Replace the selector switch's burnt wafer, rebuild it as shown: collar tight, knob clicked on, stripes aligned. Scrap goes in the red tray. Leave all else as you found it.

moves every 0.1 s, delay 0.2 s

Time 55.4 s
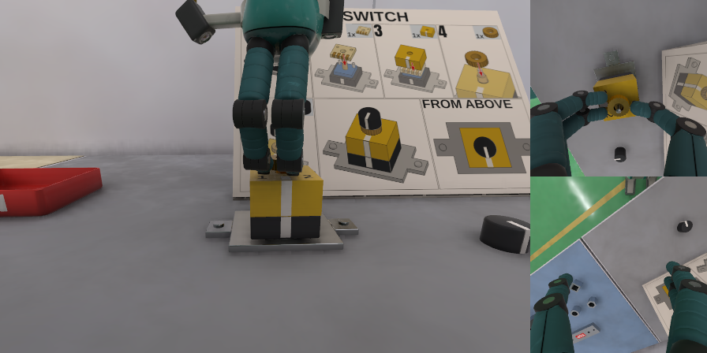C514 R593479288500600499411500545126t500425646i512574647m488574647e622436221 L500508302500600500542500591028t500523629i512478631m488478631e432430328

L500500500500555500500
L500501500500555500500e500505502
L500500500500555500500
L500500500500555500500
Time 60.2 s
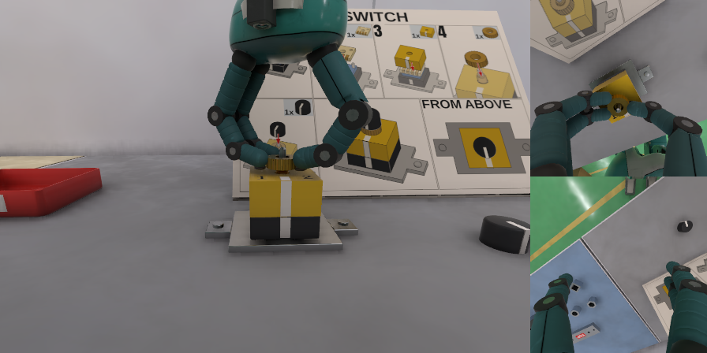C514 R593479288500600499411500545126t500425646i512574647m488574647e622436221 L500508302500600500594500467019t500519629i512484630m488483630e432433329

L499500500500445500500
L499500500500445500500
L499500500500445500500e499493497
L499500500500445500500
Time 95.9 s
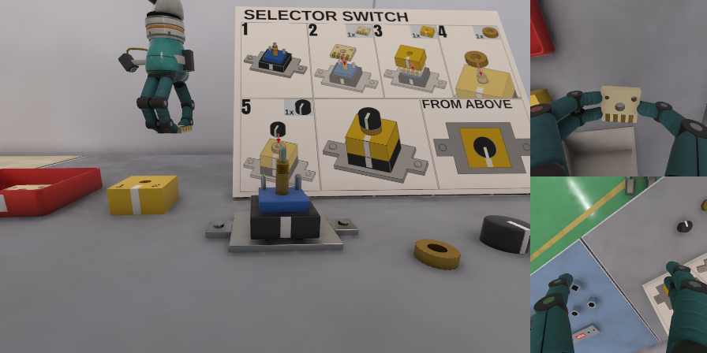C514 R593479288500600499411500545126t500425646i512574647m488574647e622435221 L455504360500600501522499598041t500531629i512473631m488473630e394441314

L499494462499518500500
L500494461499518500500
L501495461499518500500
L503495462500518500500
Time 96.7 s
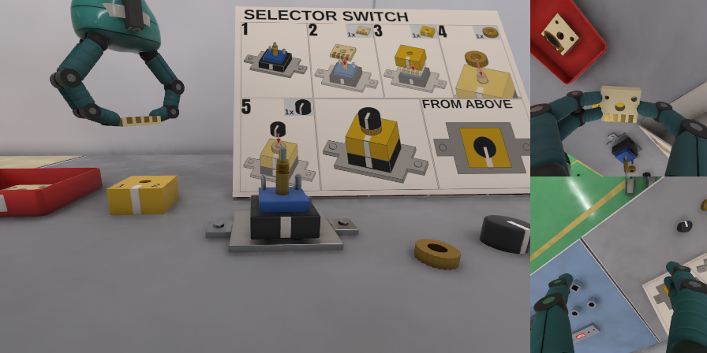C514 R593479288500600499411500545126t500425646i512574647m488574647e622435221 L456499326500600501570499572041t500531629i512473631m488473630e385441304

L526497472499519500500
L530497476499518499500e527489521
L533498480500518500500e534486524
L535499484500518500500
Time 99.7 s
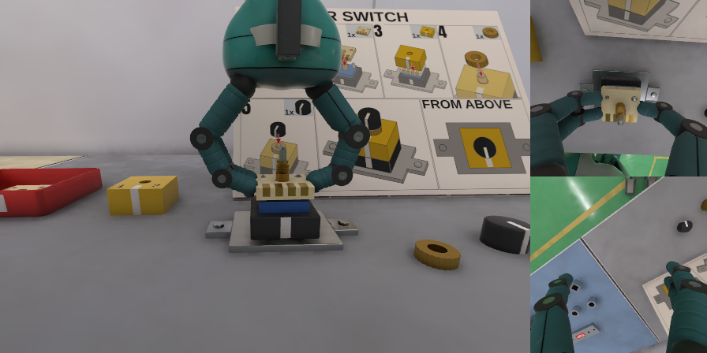C514 R593479288500600499411500545126t500425646i512574647m488574647e622435221 L499514302500600500600500503042t500532630i512473630m488473630e432438331

Lt500497499i500503499m500503499
Lt500499500i500501500m500501500
Lt500502500i500498500m500499500
L500499500t500503500i500497500m500497500
L500491500t500504502i500496500m500496500e499492497
L500481500t500505506i500492507m500491507
L500471500t500508510i500489511m500489511
L499466500t500504508m500492510
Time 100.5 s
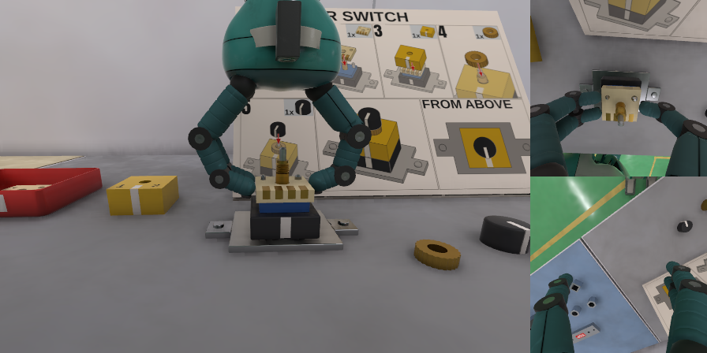C514 R593479288500600499411500545126t500425646i512574647m488574647e622435221 L499511302500600500600500503049t500536631i512469631m488470631e431436330

L497470501
L493478503t500500502
L485488507
L476495510t500500499
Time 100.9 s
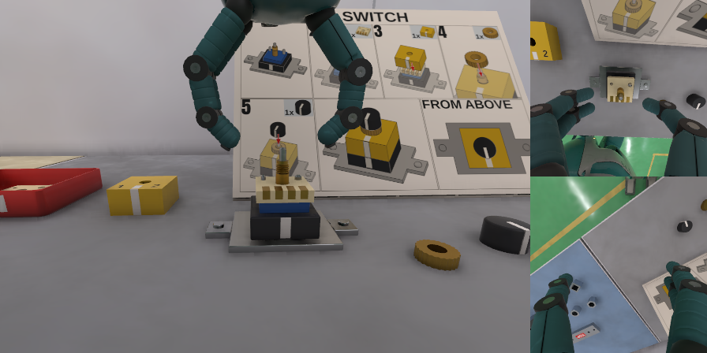C514 R593479288500600499411500545126t500425646i512574647m488574647e622435221 L498498303500600500600500503065t500541641i512459641m488459642e427431328

L465499515t500500499e458504486
L457500519e449507480
L454500520e447511476
L454501520e451512473
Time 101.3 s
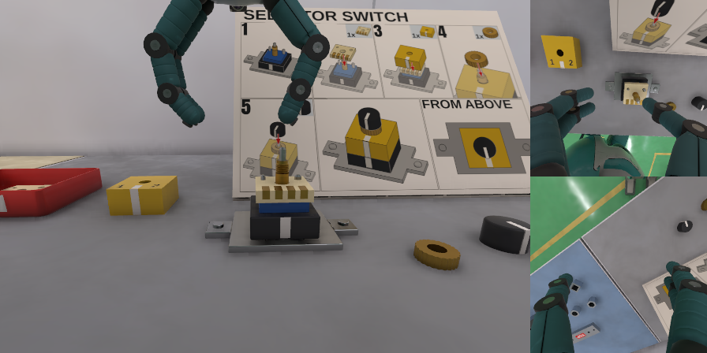C514 R593479288500600499411500545126t500425646i512574647m488574647e622435221 L486496308501600500600499503065t500541641i512459641m488460642e410433322

L460506517
L468512514
L477520511
L484526508
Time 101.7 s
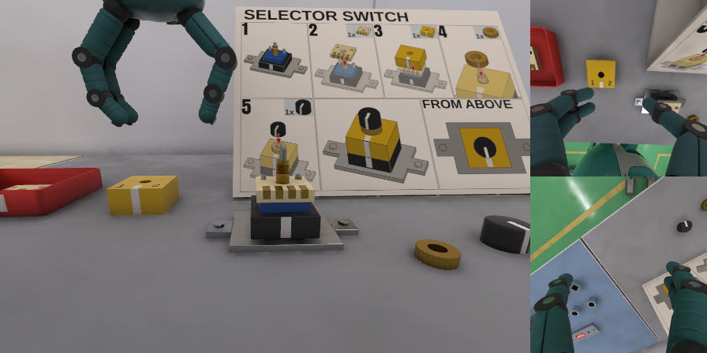C514 R593479288500600499411500545126t500425646i512574647m488574647e622435221 L468498316500600500600500503065t500541641i512459641m488460642e392439311

L491526504
L497521501
L499512500
L500504500
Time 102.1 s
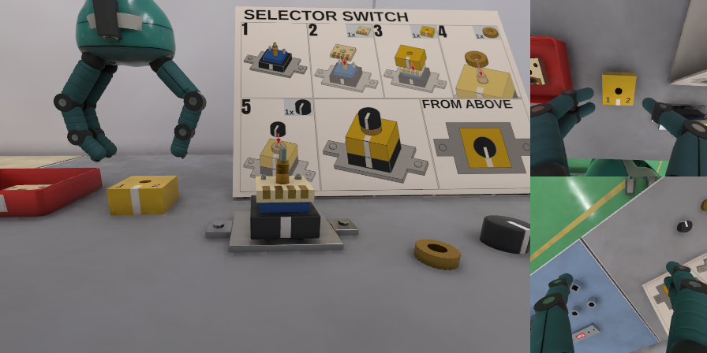C514 R593479288500600499411500545126t500425646i512574647m488574647e622435221 L462508319500600500600500503065t500541641i512459641m488460642e388441309

hold
hold
hold
L501509501
L501518501
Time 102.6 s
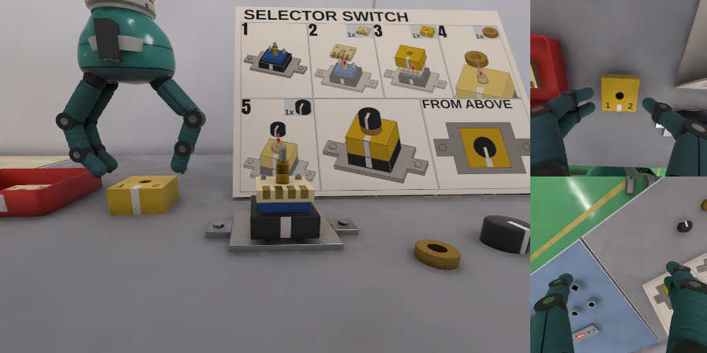C514 R593479288500600499411500545126t500425646i512574647m488574647e622435221 L462510319500600500600500503065t500541641i512459641m488460642e388441309

L500520501
L500517500
L500510500
hold
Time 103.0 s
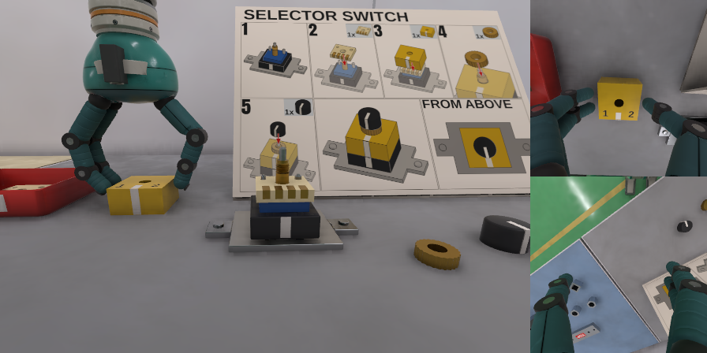C514 R593479288500600499411500545126t500425646i512574647m488574647e622435221 L462517319500600500600500503065t500541641i512459641m488460642e389443310

hold
L500500500
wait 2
Lt500496495i500506493m500505493
Lt500495493
Li500505493m500504493
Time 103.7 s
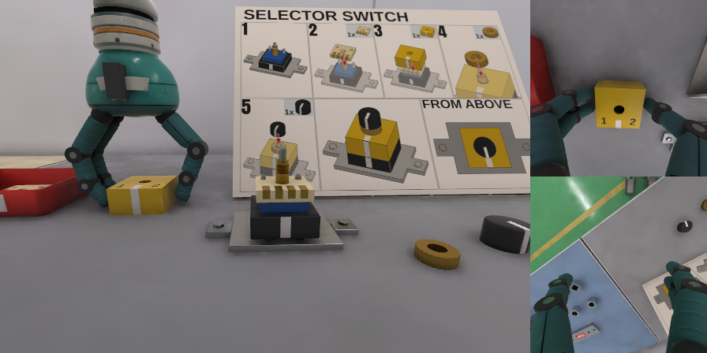C514 R593479288500600499411500545126t500425646i512574647m488574647e622435221 L462519319500600500600500503064t500541640i512459641m488460642e389443311

Li500504494m500504494
Lt500501502i500502498m500505495
Lt500502505i500500501m500500501
Lt500498504i500501501m500500502
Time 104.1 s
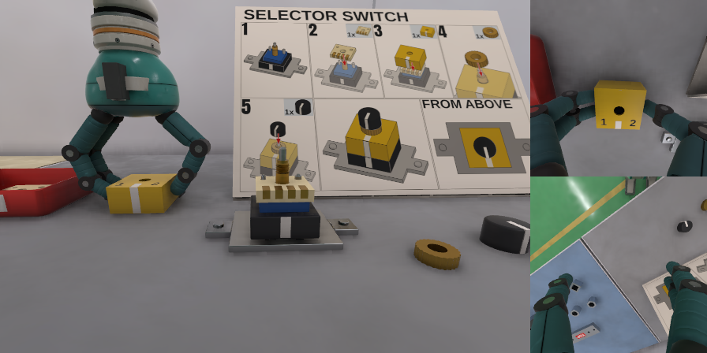C514 R593479288500600499411500545126t500425646i512574647m488574647e622435221 L462519319500600500600500503054t500537634i512467632m488467633e389443311

Lt500493501i500504500m500501502
L500495500t500492497i500506497m500506497
L500485500i500506496m500506496
L501473499
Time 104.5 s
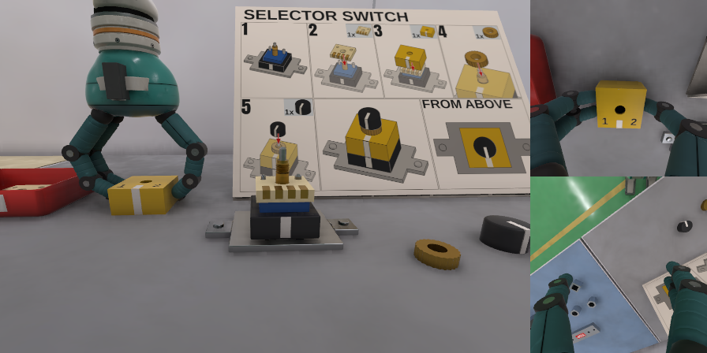C514 R593479288500600499411500545126t500425646i512574647m488574647e622435221 L462518319500600500600500503053t500537638i512467633m488467634e389443310

L502464498t500493497
L506462497i500504499m500503499
L512465495
L519472491e518488512
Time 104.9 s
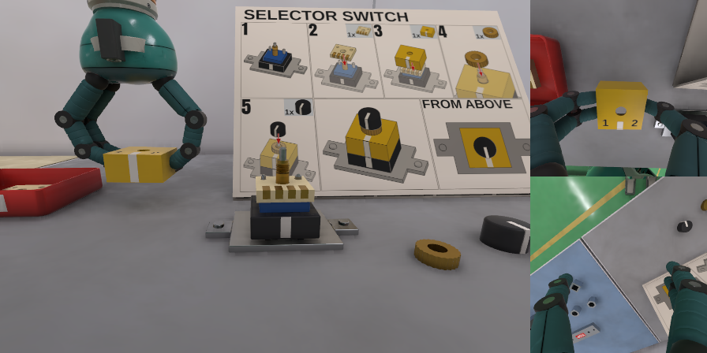C514 R593479288500600499411500545126t500425646i512574647m488574647e622435221 L463506319500600500600500503052t500537636i512468631m488469631e389441309

L527480489
L534488486
L541495483
L545498481
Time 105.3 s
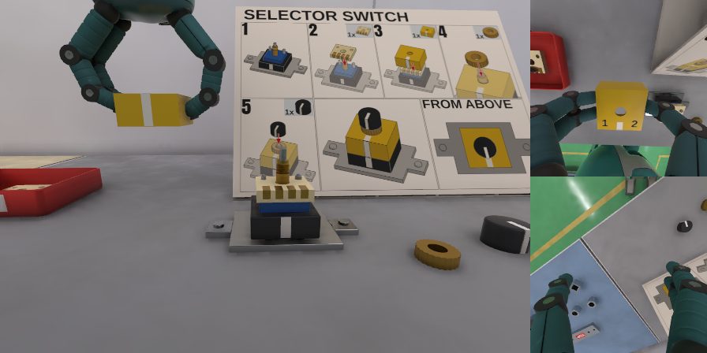C514 R593479288500600499411500545126t500425646i512574647m488574647e622435221 L474494314500600500600500503052t500537636i512468631m488468631e399435316

L547499480500501500500e553487522
L542501482e548488516
L533503486
L521508491
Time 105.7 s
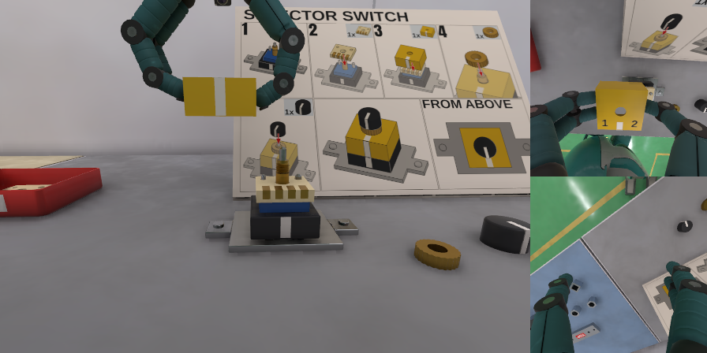C514 R593479288500600499411500545126t500425646i512574647m488574647e622435221 L492494306499600500600501502052t500537636i512468631m488468631e422430326

L511515495
L504520498
L501520500
L500514500
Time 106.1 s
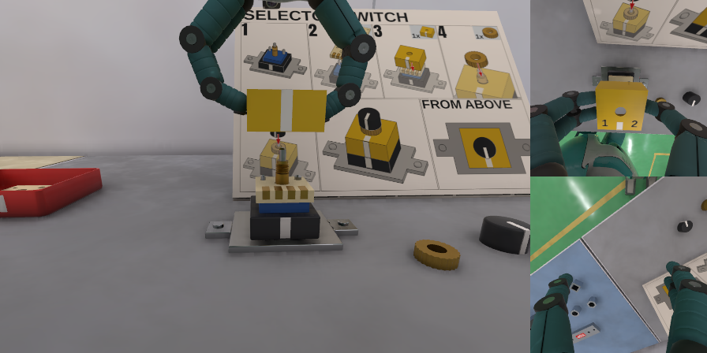C514 R593479288500600499411500545126t500425646i512574647m488574647e622435221 L500499303499600500600501502052t500537636i512468631m488468631e430432328

L500506500
hold
L500500500
hold
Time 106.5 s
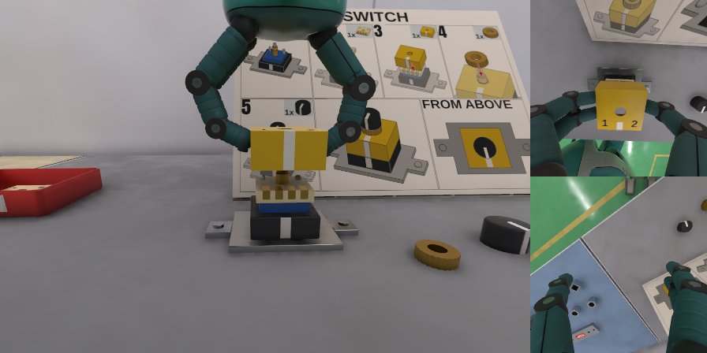C514 R593479288500600499411500545126t500425646i512574647m488574647e622435221 L500504303500600500600500502052t500537636i512468631m488468631e431434329

hold
L499501500
L498503501
L499509501
L500514500
L500515500501500501500
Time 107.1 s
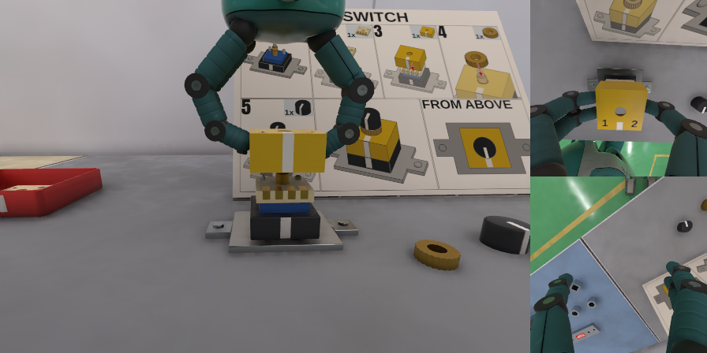C514 R593479288500600499411500545126t500425646i512574647m488574647e622435221 L499505303500600500600500502052t500537636i512468631m488468631e430435330

L500514500e504502502
L500512500
L500510500
L500506500
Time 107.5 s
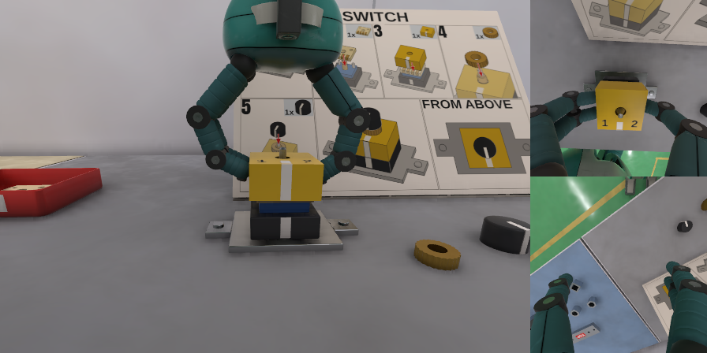C514 R593479288500600499411500545126t500425646i512574647m488574647e622435221 L499511303499600501600501502052t500537636i512468631m488468631e432436331

hold
hold
Lt500496500i500502500m500502500
Lt500500499i500501500m500501500
Lt500501501i500499502m500499502
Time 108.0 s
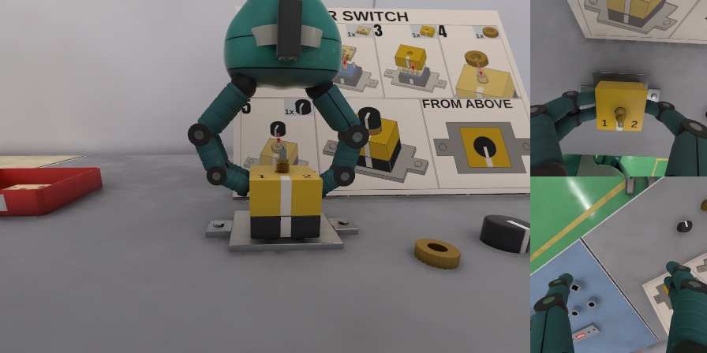C514 R593478289500600499411500545126t500425646i512574647m488574647e622435221 L499513303499600501600501502053t500538636i512468631m488468631e433437331

L500499500t500503504i500497504m500497504
L500492500t500503505i500496506m500496506
L500482500t500504505i500495507m500495507
L500472500t500500501
L500468499500499500500i500498503m500498503
L503472498499495500500t500498498
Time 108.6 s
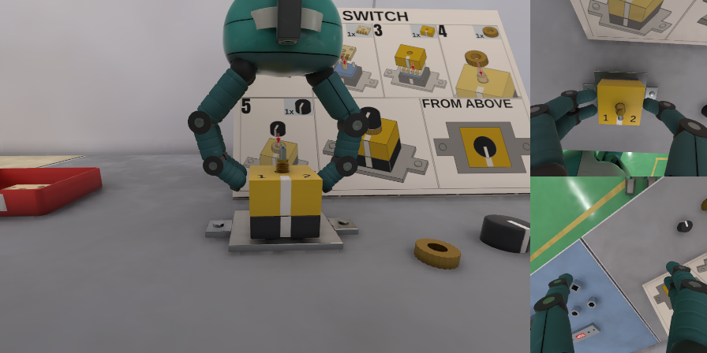C514 R593478288500600499411500545126t500425646i512574647m488574647e622435221 L499506303499600501600501502064t500542641i512461639m488461639e431434330

L507479497499490500500
L514488494500486500500t500500499e515488498
L519496492500484500500e523490499
L522499491500483500500e526493500
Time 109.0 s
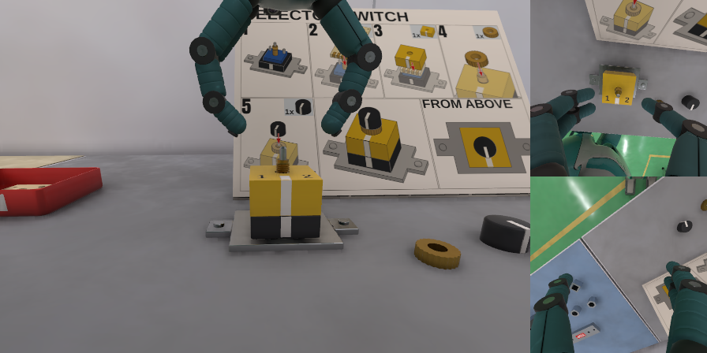C514 R593478288500600499411500545126t500425646i512574647m488574647e622435221 L502497302499600500599500513062t500540640i512461640m488461640e433429328

L522500490500482500500e527494499
L523501490500482500500e526493498
L522502491500482499500
L522504491500482499500
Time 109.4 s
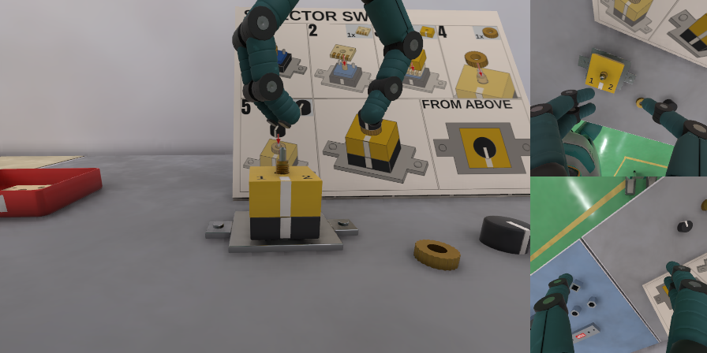C514 R593479288500600499411500545126t500425646i512574647m488574647e622435221 L511496298499600500592501538063t500540639i512461640m488461640e445426327

L521506491500482500500
L520510492500482500500
L518513493500483499500
L515517494500483499500
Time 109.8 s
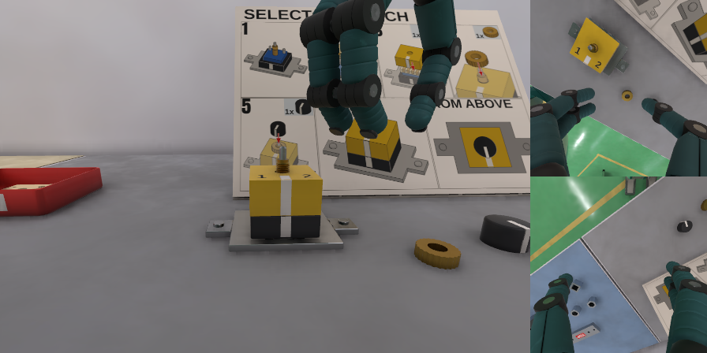C514 R593478289500600499411500545126t500425646i512574647m488574647e622435221 L520498294499600500578501562063t500540639i512461640m488461640e456425326

L512520495500482500500
L509522496500482500500
L506523498501483499500
L503522499501485499500
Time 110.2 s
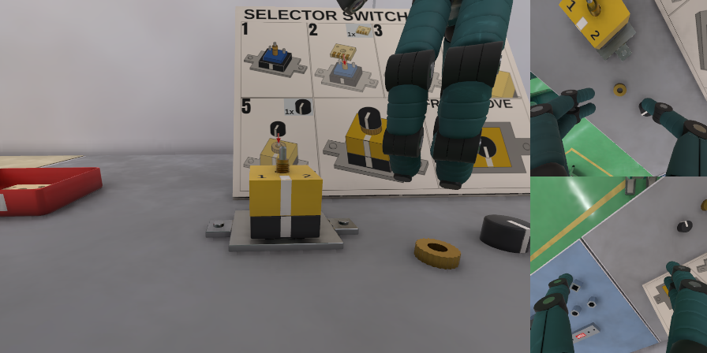C514 R593478289500600499411500545126t500425646i512574647m488574647e622435221 L526506291499600500559501581063t500540639i512461640m488461640e464427326

L501519500500487500500e507504500
L500511500
L500503500500498500500
hold
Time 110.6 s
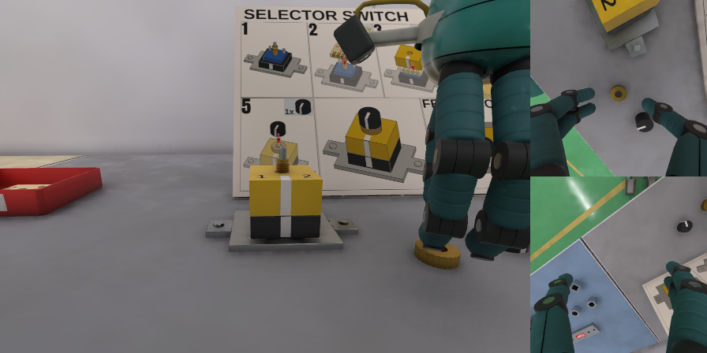C514 R593478289500600499411500545126t500425646i512574647m488574647e622435221 L528515291500600500541500591063t500540639i512461640m488461640e467429326

hold
hold
L500503500t500496495i500509490m500508490
L499507500t500488490i500512490m500512490
L499509500i500511492m500511492
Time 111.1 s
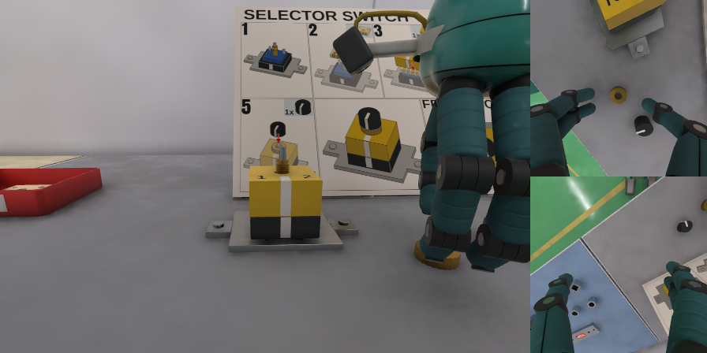C514 R593479288500600499411500545126t500425646i512574647m488574647e622435221 L528516291500600500540500592059t500539638i512463638m488463638e467430326

L500509500i500502498m500502498
L500509500t500497498i500504499m500504499
L500509500t500497500i500503500m500503500
L500508500t500505504i500504500m500504500
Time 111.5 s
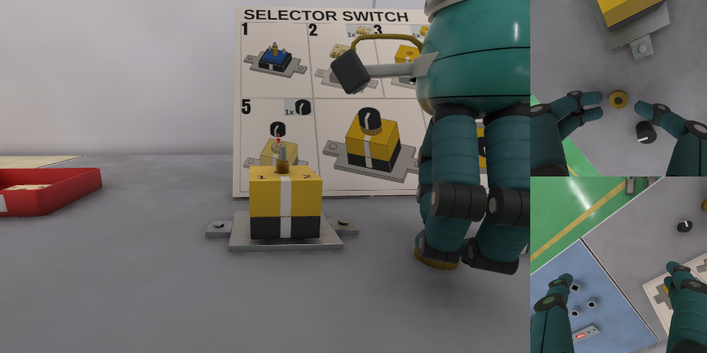C514 R593479288500600499411500545126t500425646i512574647m488574647e622435221 L527520291500600500540500591038t500528629i512473631m488473631e468432326

L500507500t500498500i500501500m500501500
L500505500t500498499
hold
hold
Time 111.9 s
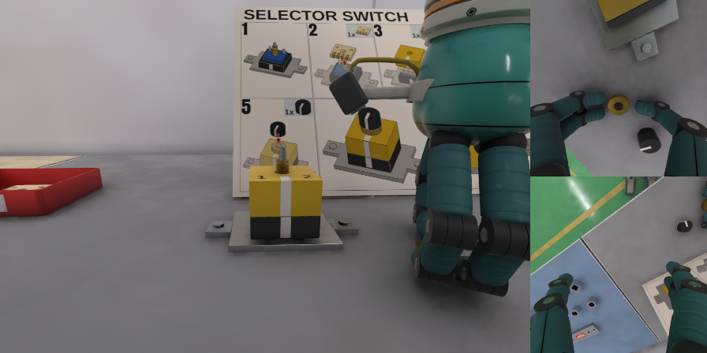C514 R593479288500600499411500545126t500425646i512574647m488574647e622435221 L527523291500600500540500591035t500527630i512476630m488475631e469434327

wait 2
Lt500496500i500505500m500505500
hold
Lt500496500i500505500m500505500
Lt500497500i500505500m500505500
Lt500497500i500505500m500505500
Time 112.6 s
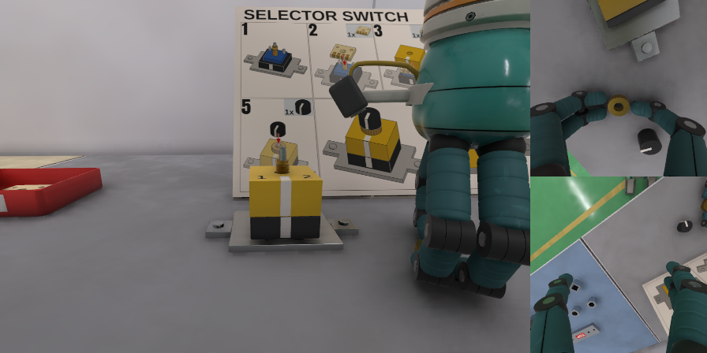C514 R593479288500600499411500545126t500425646i512574647m488574647e622435221 L527523291500600500540500591026t500522629i512480630m488480630e469434327

Lt500497500i500505500m500505500
Lt500501500i500505500m500500501
Lt500499499i500501499m500501499
Lt500496497i500502498m500503498
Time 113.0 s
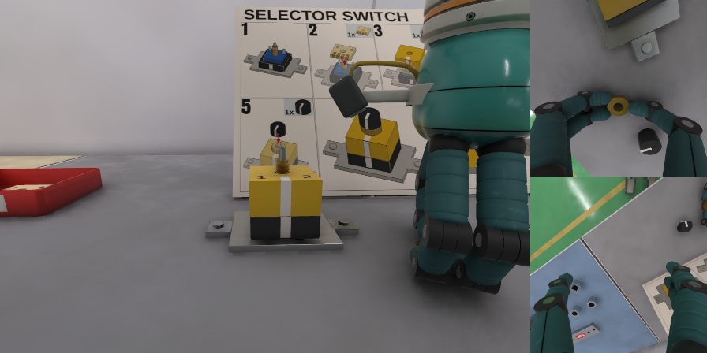C514 R593479288500600499411500545126t500425646i512574647m488574647e622435221 L527523291500600500540500591020t500521630i512484631m488484631e469434327

Lt500493496i500504497m500505497
L500495500500497499500t500494497
L500485500500491499500t500494498i500506498m500506498
L500477500500486500500t500494498
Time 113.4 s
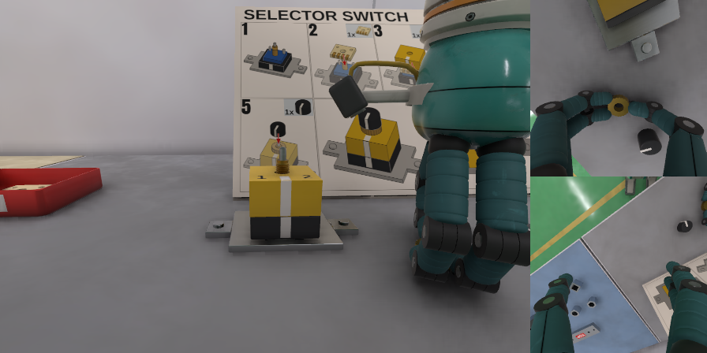C514 R593479288500600499411500545126t500425646i512574647m488574647e622435221 L527523291500600500540500592019t500520628i512484630m488484630e469433327

L499473499500484500500
L498473500500483500500t500493498i500506497m500507497
L496473502499482500500e488481494
L492474504499481500500i500507497
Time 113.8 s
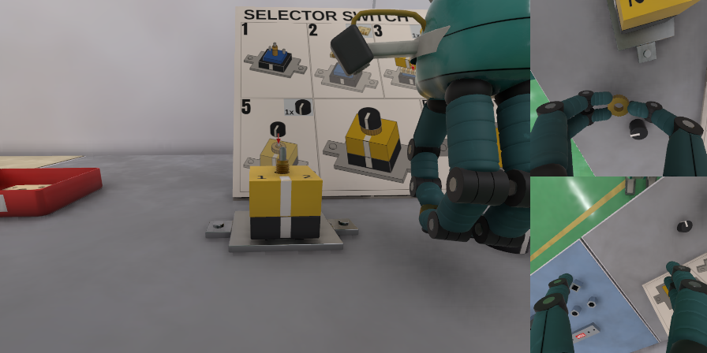C514 R593479288500600499411500545126t500425646i512574647m488574647e622435221 L527511291501600500517500599018t500520629i512484631m488484631e465427325

L487477505500481500500t500493497
L483481506500482501500i500507496
L479485508500482501500
L477490510500482500500
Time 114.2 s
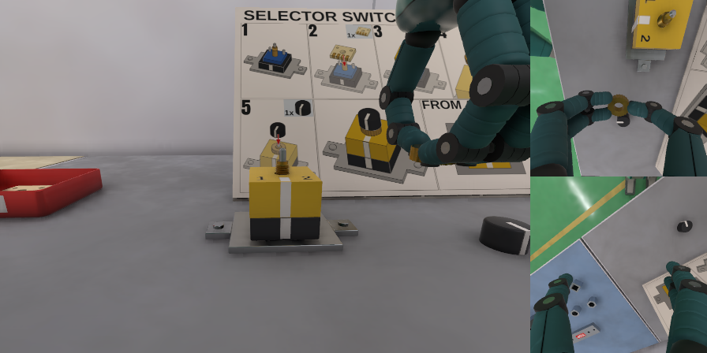C514 R593479288500600499411500545126t500425646i512574647m488574647e622435221 L523502292501600500492500600018t500519629i512484631m488484631e457420323

L475494510500482500500
L475497511500482500500
L475499511500482500500
L475501510500482501500
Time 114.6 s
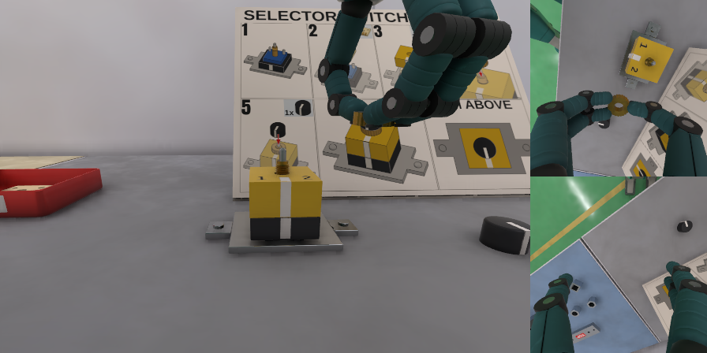C514 R593479288500600499411500545126t500425646i512574647m488574647e622435221 L513498297501600500465500594018t500520629i512484631m488484631e444419323

L476502510500483501500
L481505508500485500500
L488511506500488500500e488502499
L494511503500492501500
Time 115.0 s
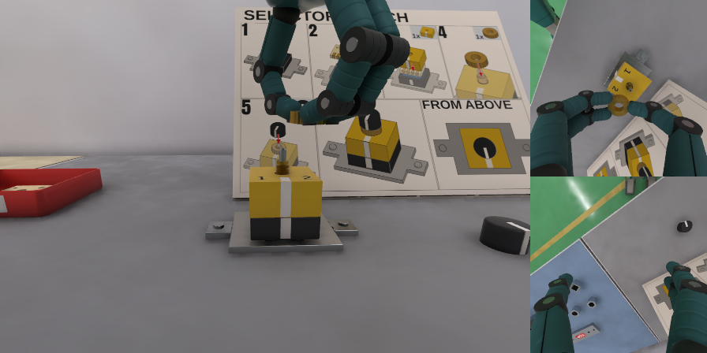C514 R593479288500600499411500545126t500425646i512574647m488574647e622435221 L501499302501600500440500580018t500520629i512484631m488484631e432420323

L499505501
L500501500
hold
hold
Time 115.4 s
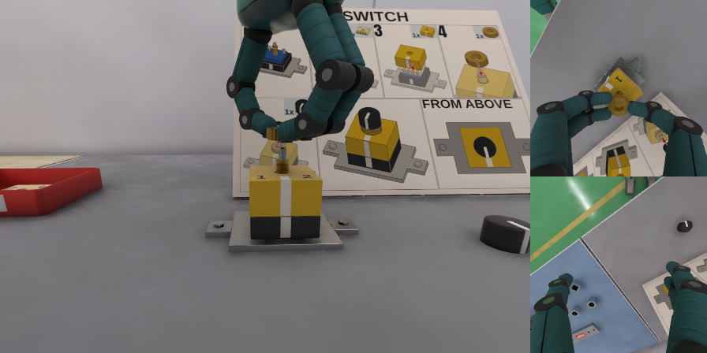C514 R593479288500600499411500545126t500425646i512574647m488574647e622435221 L500502302500600500434500575018t500520629i512484631m488484631e432420323

hold
L500501500
L500502500
L500505500
L500507500500500499500
L500508500
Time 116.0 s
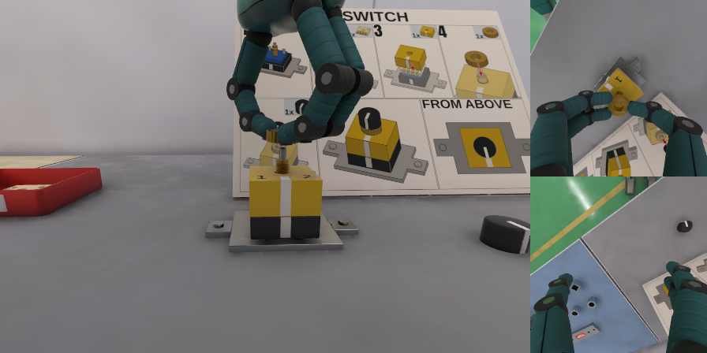C514 R593479288500600499411500545126t500425646i512574647m488574647e622435221 L500503302500600500434500575018t500520629i512484631m488484631e432421323

L500507500
L500504500
hold
hold
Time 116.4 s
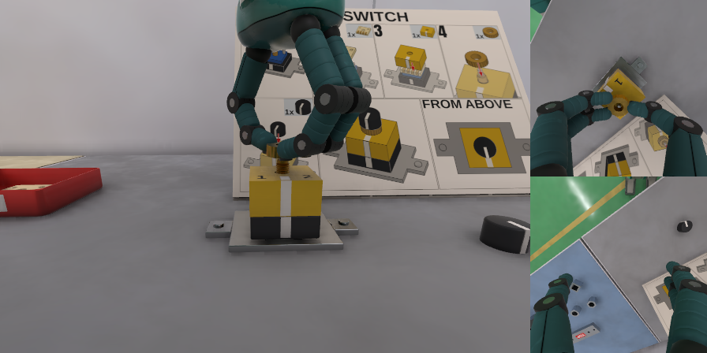C514 R593479288500600499411500545126t500425646i512574647m488574647e622435221 L500506302500600500434500575018t500520629i512484631m488484631e432422324

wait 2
L500500500t500492497i500509495m500509495
L500501500
L500502500
L500503500
L500503500
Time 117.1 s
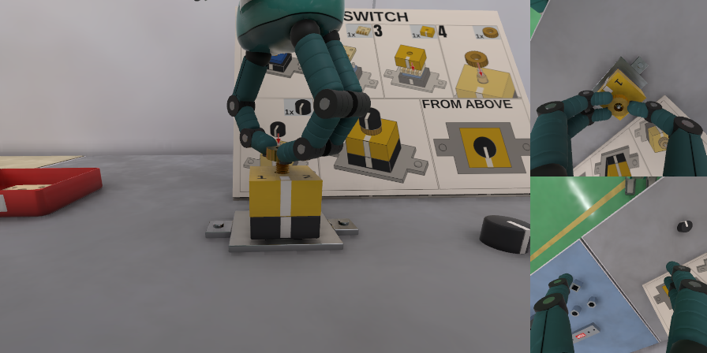C514 R593479288500600499411500545126t500425646i512574647m488574647e622435221 L500506302501600500434500575018t500520629i512485631m488484631e432422324

L500503500500504500500
L500502500500522500500
L499502501500542500500e500505502
L499501501500552500500
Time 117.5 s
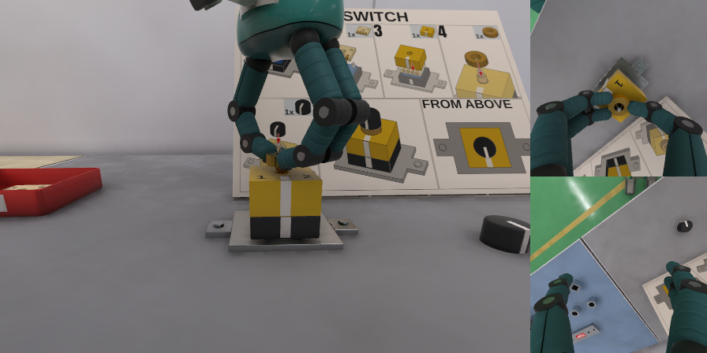C514 R593479288500600499411500545126t500425646i512574647m488574647e622435221 L500507302501600500439500579018t500520630i512485630m488485630e433423325

L500501501501554501500
L500501501501554500500
L500501501500553500500e499506503
L500501501500553500500
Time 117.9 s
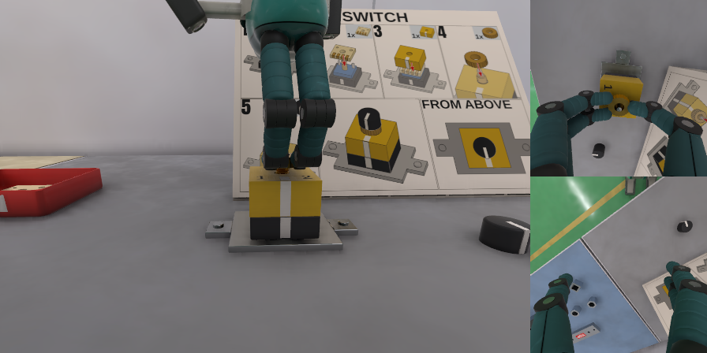C514 R593479288500600499411500545126t500425646i512574647m488574647e622435221 L500507302500600500511500599018t500520630i512485630m488485630e432426327

L500502501501553500500
L500501502501554500500e500505502
L501501501500554500500
L501501501500554500500
